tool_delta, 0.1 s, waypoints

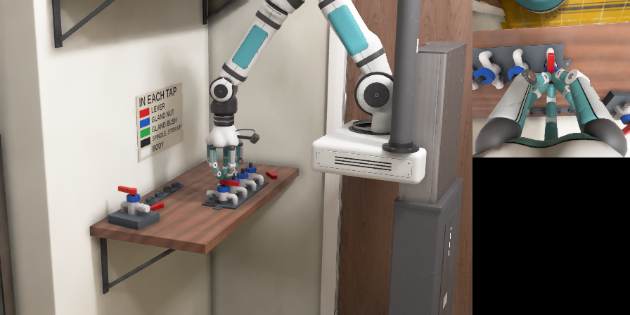R -35 573 2000, 0 100 1, -98 0 -19, 9, tips 0 -12 147, 12 -4 146, 7 10 146, -7 10 147, -11 -4 146. Base. Camera 666, 0 25 97, 100 0 0

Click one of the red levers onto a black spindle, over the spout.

R499500502500500500501t500500499i500500501m500501500r499500500l499500500 B500500500
